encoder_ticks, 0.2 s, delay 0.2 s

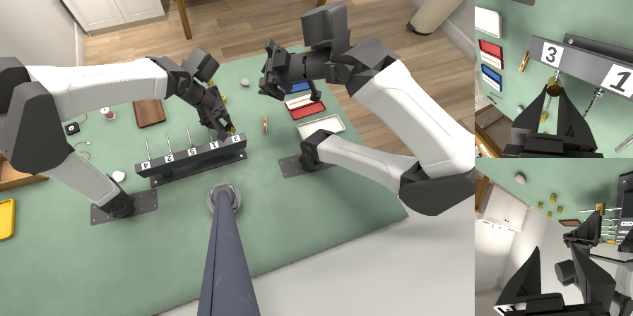R joints 23 -50 133 44 67 -43, 256 -177 193, 53 64 -56, -85 37 -38, 55. L joints 56 10 111 35 76 66, 211 -62 77, 3 -47 -88, -12 88 -47, 24. Camera -105 -14 619, 36 -9 -93, -24 -97 0
2306,1479,3559,2551,2813,1555,55,2680,2157,3308,2451,2913,2796,24

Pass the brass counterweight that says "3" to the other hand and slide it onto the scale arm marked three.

2306,1479,3559,2551,2813,1555,55,2703,2134,3334,2433,2941,2825,14
